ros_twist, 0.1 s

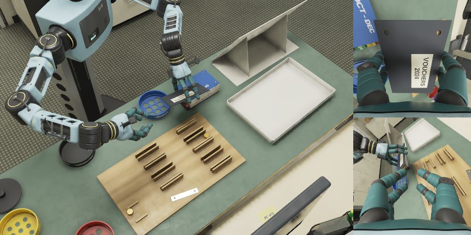R 527 -365 278, 36 79 -51, 66 -59 -45, 19, tips 19 -18 131, 19 18 131, -19 17 131, -19 -17 131. L 574 -103 161, 42 -29 -86, 67 -55 50, 107, tips 19 62 131, 19 -61 132, -19 -61 132, -19 63 131. Base. Camera 921 -962 1297, -24 53 -81, 91 41 0

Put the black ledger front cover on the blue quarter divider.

right_twist: {linear: {x: 0.000, y: 0.000, z: 0.000}, angular: {x: 0.00, y: 0.00, z: 0.00}}
right_gripper: {position: 0.020}
right_thumb: {thumb_x: 0.000, thumb_y: 0.000, thumb_z: 0.000}
right_index: {index_x: 0.000, index_y: 0.000, index_z: 0.000}
right_middle: {middle_x: 0.000, middle_y: 0.000, middle_z: 0.000}
right_ring: {ring_x: 0.000, ring_y: 0.000, ring_z: 0.000}
left_twist: {linear: {x: -0.035, y: 0.249, z: -0.101}, angular: {x: 0.49, y: 0.82, z: 0.36}}
left_gripper: {position: 0.092}
left_thumb: {thumb_x: 0.000, thumb_y: 0.000, thumb_z: 0.000}
left_index: {index_x: 0.000, index_y: 0.000, index_z: 0.000}
left_middle: {middle_x: 0.000, middle_y: 0.000, middle_z: 0.000}
left_ring: {ring_x: 0.000, ring_y: 0.000, ring_z: 0.000}
cmd_vel: {linear: {x: 0.000, y: 0.000}, angular: {z: 0.00}}
